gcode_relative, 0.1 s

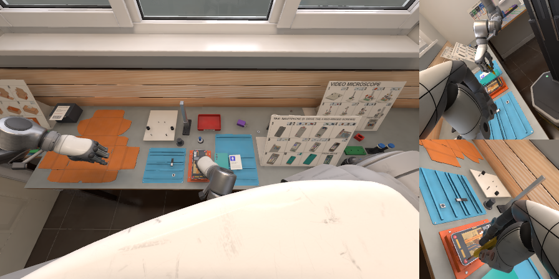R 347 -67 115, 7 -4 -100, 96 28 6, 4, tips 17 38 134, 26 59 135, 8 58 135, -11 38 70. L 451 300 273, -6 -16 -98, 31 94 -17, 0, tips 23 -48 87, 19 -52 135, 6 -47 80, -11 -44 71. Base. Head -18 60. Camera 117 -18 827, 47 -16 -87, -31 -95 0

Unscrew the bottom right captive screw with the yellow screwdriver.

T1 G91 G1 X-0.2 Y-0.2 Z-2.1 A0.0 B0.0 C0.0 S0.0
